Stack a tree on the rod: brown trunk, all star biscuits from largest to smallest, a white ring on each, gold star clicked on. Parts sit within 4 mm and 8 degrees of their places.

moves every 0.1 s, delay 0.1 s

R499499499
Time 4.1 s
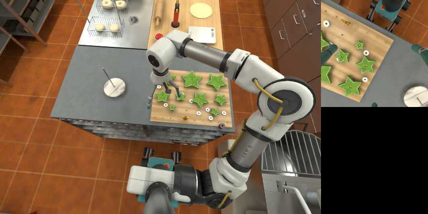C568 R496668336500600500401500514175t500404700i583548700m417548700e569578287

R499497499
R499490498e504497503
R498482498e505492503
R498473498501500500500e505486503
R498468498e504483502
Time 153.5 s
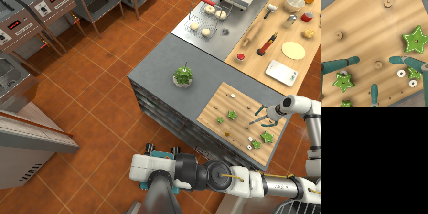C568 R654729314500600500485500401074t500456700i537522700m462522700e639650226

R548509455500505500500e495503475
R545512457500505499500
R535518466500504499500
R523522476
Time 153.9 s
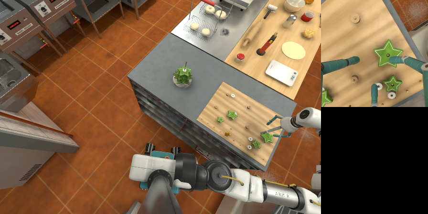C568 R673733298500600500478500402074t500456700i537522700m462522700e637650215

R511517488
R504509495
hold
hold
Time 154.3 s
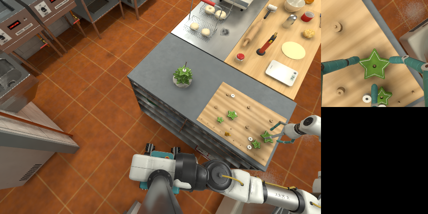C568 R677739293500600500477500403074t500456700i537522700m462522700e636650214

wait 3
R498498500
hold
hold
R498504500
R498509500
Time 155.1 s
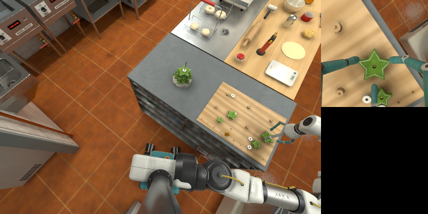C568 R677739293500600500477500403074t500456700i537522700m462522700e637650214

R498513500
R498513500
R498513500
R499512500
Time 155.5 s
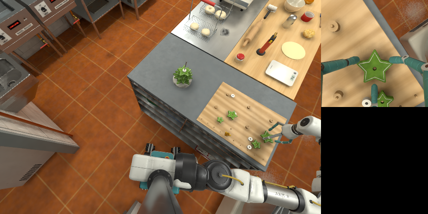C568 R677744294500600500477500403074t500456700i537522700m462522700e637651216

R499509499
hold
hold
Rt500503500i497498500m503499500
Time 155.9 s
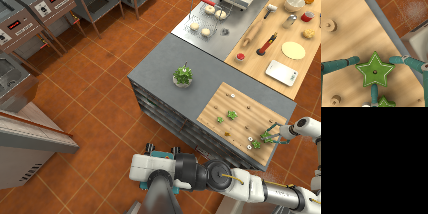C568 R677747294500600500477500403074t500456700i537522700m462522700e637651216

Rt500505500i495497500m505497500
Rt500505500
Rt500505500i495497500m505497500
Rt500505500i495497500m505497500
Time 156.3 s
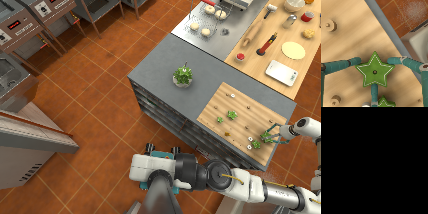C568 R677747294500600500477500403064t500462700i533519700m467519700e637651216

Rt500505500i495497500m501499500
Rt500503499i495498498m505497498
Rt500506498i491496497m512493497
Rt500510497i487494496m518489495
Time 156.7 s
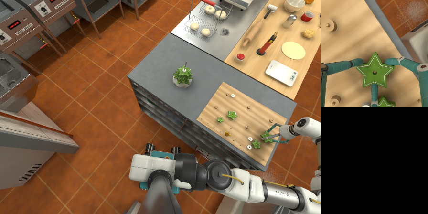C568 R677747294500600500477500403058t500465700i529517700m467519700e637651216

Rt500509498m518490496
Ri487497498m517490496
Rt500506499i487499498m515491497
hold
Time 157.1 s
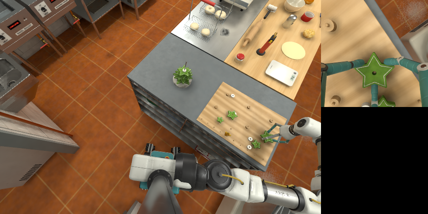C568 R677747294500600500477500403054t500469698i528514699m468519699e637651216

Ri487499498
hold
Ri486499498
hold
